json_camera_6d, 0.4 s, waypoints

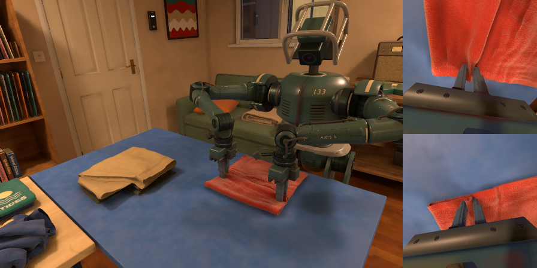R 87 151 976, 5 93 37, 66 -31 68, 16. L 260 201 827, 5 93 37, 66 -31 68, 17. Base. Camera 1311, -6 -93 -37
{"right": {"position": [0.087, 0.151, 0.976], "rotation": [-0.749, -0.208, 0.628, 0.660, -0.310, 0.684], "gripper": 0.016}, "left": {"position": [0.260, 0.201, 0.827], "rotation": [-0.749, -0.208, 0.629, 0.661, -0.311, 0.683], "gripper": 0.017}, "base": [0.000, 0.000, 0.000]}

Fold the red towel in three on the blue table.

{"right": {"position": [0.087, 0.151, 0.978], "rotation": [-0.750, -0.208, 0.628, 0.660, -0.312, 0.684], "gripper": 0.008}, "left": {"position": [0.262, 0.201, 0.828], "rotation": [-0.749, -0.205, 0.631, 0.661, -0.311, 0.683], "gripper": 0.006}, "base": [0.000, 0.000, 0.000]}
